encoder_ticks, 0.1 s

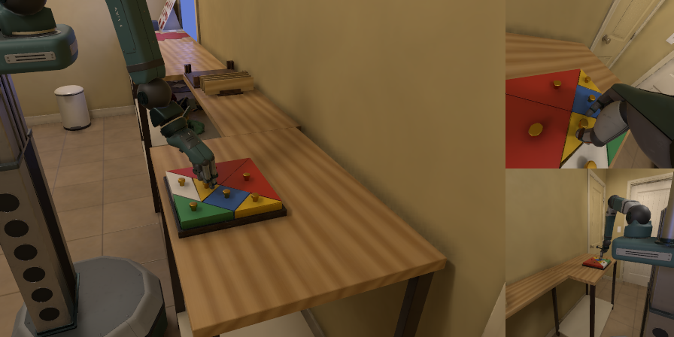R joints 52 60 106 -21 19, 416 -414 62, 15 13 -98, 39 -92 -6, 16, tips 15 25 124, 15 69 126, 6 43 72. Torso joints 848. Base. Camera 255 -1203 532, 30 82 -48, 94 -34 -1
2639,2735,3254,1805,2262,16,15,25,124,15,69,126,6,43,72,848,0,0,2048

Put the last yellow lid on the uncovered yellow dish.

2639,2735,3254,1805,2262,16,15,25,124,15,69,126,6,44,75,848,0,0,2048
